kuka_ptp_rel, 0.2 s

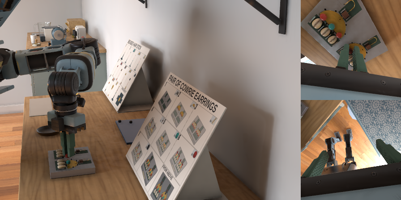R joints 149 52 -76 134 -50 102 -90, 289 -198 252, 0 0 -100, 0 -100 0, 110. L joints 127 24 -99 111 -85 82 -26, 437 61 50, 0 0 -100, 93 -36 0, 11. Torso joints 376. Base. Camera 982 -1059 530, -24 94 -26, 97 25 -2

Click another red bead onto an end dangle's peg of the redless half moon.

L: PTP_REL {A1 -0.28, A2 -0.04, A3 -0.21, A4 0.00, A5 -0.36, A6 -0.22, A7 0.06}
L: GRIP(0.0)
